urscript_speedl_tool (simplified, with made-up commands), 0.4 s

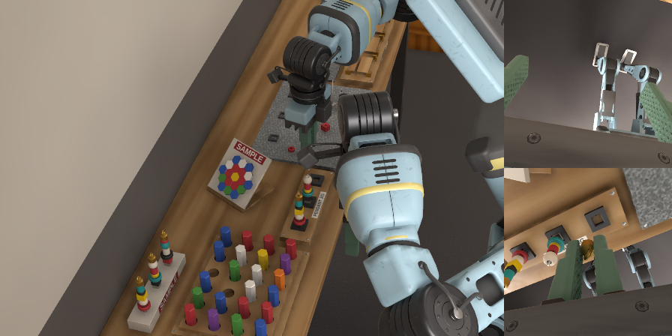R 60 1096 1321, 1 100 0, 49 0 87, 13. L 124 947 944, 0 100 0, 30 0 95, 110. Base. Camera 2040, -3 66 75, 100 5 0

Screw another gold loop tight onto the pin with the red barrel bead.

right: speedl(in_tool([-0.057, -0.114, -0.003, 0.00, -0.01, 0.42]), a=5)
right: rq_move(255)
left: speedl(in_tool([0.000, 0.000, 0.000, 0.00, 0.00, 0.00]), a=5)
left: rq_move(0)
set_base([0.000, 0.000, 0.000])
